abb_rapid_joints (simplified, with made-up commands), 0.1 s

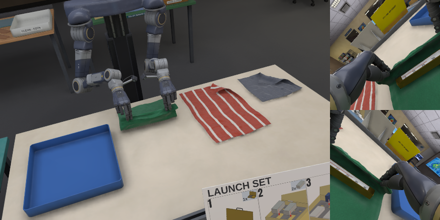R joints 42 21 -72 107 -12 -63 35, 537 -103 78, 38 -2 -93, 93 6 37, 0, tips 14 40 126, 24 49 125, 5 51 126, -10 43 56, -22 42 51. L joints -60 16 53 105 -9 -55 -7, 547 98 76, 38 -2 -93, -92 15 -37, 0, tips 15 -39 125, 24 -50 125, 5 -49 126, -11 -43 56, -22 -42 51. Torso joints 540. Base. Camera 1630 -188 916, -77 19 -60, 31 94 -10
T_ROB_R: MoveAbsJ [42.1,21.4,-72.4,106.6,-12.4,-63.1,35.1], v10, fine, tool0;
T_ROB_R: g_MoveTo 0.0;
T_ROB_R: Set_thumb [14.4,39.5,126.3];
T_ROB_R: Set_index [24.3,49.4,125.4];
T_ROB_R: Set_middle [5.1,50.9,125.7];
T_ROB_R: Set_ring [-10.5,43.2,55.7];
T_ROB_R: Set_little [-21.9,41.9,50.8];
T_ROB_L: MoveAbsJ [-60.4,15.6,53.1,104.7,-9.3,-54.7,-7.1], v10, fine, tool0;
T_ROB_L: g_MoveTo 0.0;
T_ROB_L: Set_thumb [14.8,-38.8,125.4];
T_ROB_L: Set_index [23.6,-49.6,125.4];
T_ROB_L: Set_middle [5.4,-48.9,125.9];
T_ROB_L: Set_ring [-10.5,-43.3,55.6];
T_ROB_L: Set_little [-22.0,-41.6,51.0];
Set_torso [540.0];
Set_base [0.0,0.0,0.0];

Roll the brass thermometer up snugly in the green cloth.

T_ROB_R: MoveAbsJ [42.1,21.5,-72.3,106.6,-12.2,-63.3,34.9], v30, fine, tool0;
T_ROB_R: Set_thumb [16.6,61.8,118.9];
T_ROB_R: Set_index [21.7,40.8,122.2];
T_ROB_R: Set_middle [5.9,42.4,121.8];
T_ROB_R: Set_ring [-10.7,43.5,55.5];
T_ROB_R: Set_little [-21.4,41.8,50.7];
T_ROB_L: MoveAbsJ [-60.3,15.7,53.1,104.8,-9.2,-55.0,-7.3], v30, fine, tool0;
T_ROB_L: Set_thumb [16.2,-57.4,119.0];
T_ROB_L: Set_index [21.7,-43.3,122.7];
T_ROB_L: Set_middle [5.1,-40.5,121.5];
T_ROB_L: Set_ring [-10.8,-43.7,55.3];
T_ROB_L: Set_little [-21.5,-41.4,51.5];
Set_base [0.2,0.2,0.0];
